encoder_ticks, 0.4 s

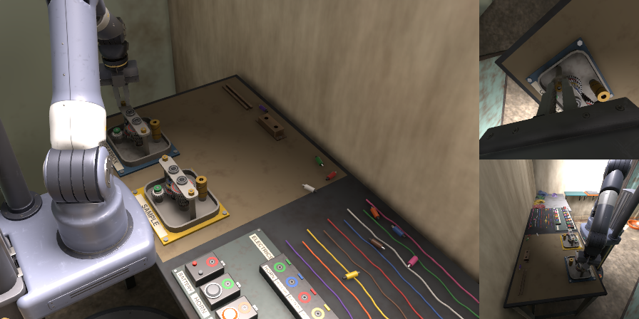R joints -61 43 84 0 53 170, 293 417 118, 0 0 -100, 94 -33 0, 13. Torso joints 585. Base. Camera -48 -752 939, 40 63 -67, 85 -53 1
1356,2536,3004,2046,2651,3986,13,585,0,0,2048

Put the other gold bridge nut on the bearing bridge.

1356,2536,3005,2046,2651,3986,28,585,0,0,2048
